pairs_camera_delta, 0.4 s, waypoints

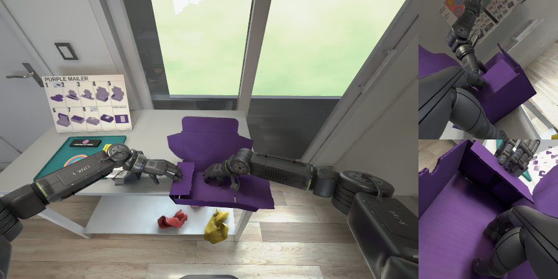R 19 184 668, 0 71 71, -95 -23 23, 38, tips 13 14 104, 18 65 105, 3 65 105, -10 66 102, -24 68 92. L -160 161 615, 33 67 66, -94 22 25, 81, tips 13 11 103, 18 -89 104, 4 -93 105, -11 -90 102, -23 -88 86. Base. Head 0 45. Camera 1416, 0 -71 -71

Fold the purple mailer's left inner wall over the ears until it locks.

R: position x=+4 y=+10 z=+8 rotation rx=-0.6 ry=+0.6 rz=-0.5 grip=+2 thumb thumb_x=-1 thumb_y=-2 thumb_z=+1 index index_x=+0 index_y=+3 index_z=+0 middle middle_x=+0 middle_y=-3 middle_z=+1 ring ring_x=+0 ring_y=+0 ring_z=+0 | L: position x=+21 y=+14 z=+12 rotation rx=-0.2 ry=-0.5 rz=+0.4 grip=-6 thumb thumb_x=+0 thumb_y=-1 thumb_z=+0 index index_x=+0 index_y=+1 index_z=+0 middle middle_x=+0 middle_y=+9 middle_z=+1 ring ring_x=+0 ring_y=+0 ring_z=+0 little little_x=+0 little_y=+0 little_z=+0 | base forward=+0 left=+0 turn_left=+0.0 | head pan=+0.0 tilt=-0.1
